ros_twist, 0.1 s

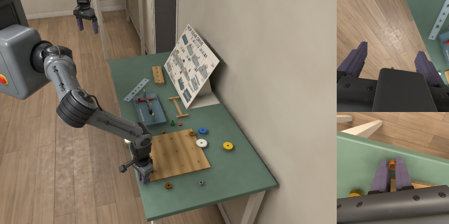R -10 -624 14, 0 0 -100, 39 92 0, 15. L 530 20 372, 0 0 -100, 0 -100 0, 94. Base. Camera -649 -1058 1067, 68 33 -65, 44 -90 0

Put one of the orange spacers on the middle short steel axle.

right_twist: {linear: {x: 0.009, y: 0.005, z: 0.109}, angular: {x: 0.00, y: 0.00, z: 0.00}}
right_gripper: {position: 0.000}
left_twist: {linear: {x: 0.000, y: 0.000, z: 0.000}, angular: {x: 0.00, y: 0.00, z: 0.00}}
left_gripper: {position: 0.094}
cmd_vel: {linear: {x: 0.000, y: 0.000}, angular: {z: 0.00}}
